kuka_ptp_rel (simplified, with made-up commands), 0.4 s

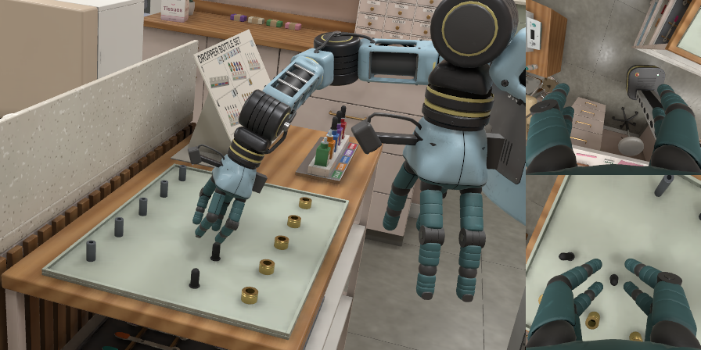R joints 84 27 -97 91 -113 70 -29, 559 -69 931, 34 4 -94, 13 -99 0, 29, tips 19 -22 131, 19 23 131, -19 22 131, -19 -23 131. L joints 160 86 -132 112 -75 115 -62, 357 405 1162, 0 0 -100, 0 -100 0, 112, tips 19 66 131, 19 -66 131, -19 -66 131, -19 66 131. Torso joints 730. Base. Camera 585 973 1459, -10 -92 -38, -99 6 10

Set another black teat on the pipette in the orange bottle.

R: PTP_REL {A1 -2.87, A2 -1.00, A3 -1.56, A4 -2.17, A5 -2.57, A6 -2.95, A7 0.52}
L: PTP_REL {A1 0.02, A2 0.05, A3 0.01, A4 0.03, A5 -0.02, A6 0.03, A7 0.00}
